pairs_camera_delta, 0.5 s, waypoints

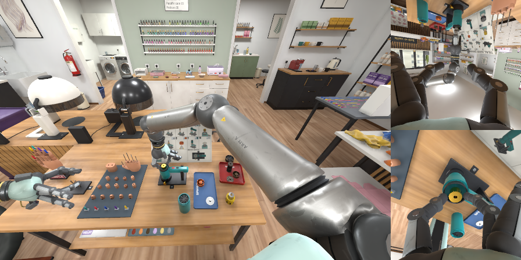R -180 196 737, 1 80 59, 77 -38 51, 30, tips 0 -26 145, 23 102 130, 0 22 147, -23 100 131. L -455 181 494, 78 -3 62, -55 -50 67, 44, tips 0 31 145, 23 -101 131, 0 -30 147, -23 -101 131. Base. Head -24 36. Camera 734, 0 -80 -59

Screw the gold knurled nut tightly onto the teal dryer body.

R: position x=+0 y=+0 z=+0 rotation rx=+0.0 ry=+0.5 rz=+0.3 grip=-23 thumb thumb_x=+0 thumb_y=+18 thumb_z=-5 index index_x=+0 index_y=-8 index_z=+6 middle middle_x=+0 middle_y=-26 middle_z=-9 ring ring_x=+0 ring_y=-6 ring_z=+5 | L: position x=+0 y=+0 z=+0 grip=+1 thumb thumb_x=+0 thumb_y=+0 thumb_z=+0 index index_x=+0 index_y=-2 index_z=-2 middle middle_x=+0 middle_y=+0 middle_z=+0 ring ring_x=+0 ring_y=-2 ring_z=-2 | base forward=+0 left=+0 turn_left=+0.0 | head pan=+0.2 tilt=+0.0
